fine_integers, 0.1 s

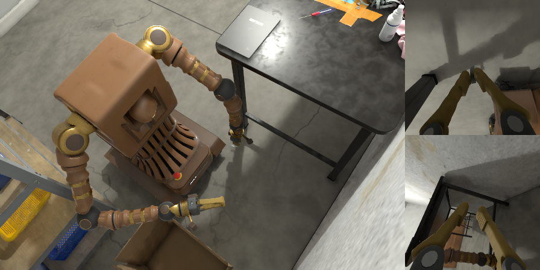R 536 -85 510, 69 72 -5, 2 -9 -100, 18. L 327 276 92, -2 -5 -100, 22 -97 4, 8. Camera 791 -197 1681, -37 23 -90, 78 60 -17
53629,-8547,51017,-15652,5643,-6447,1800,32686,27643,9151,30779,3485,-317,760

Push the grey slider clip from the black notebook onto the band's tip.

53364,-8301,50010,-15791,5631,-6344,1800,34197,24685,11473,30601,4273,-567,0
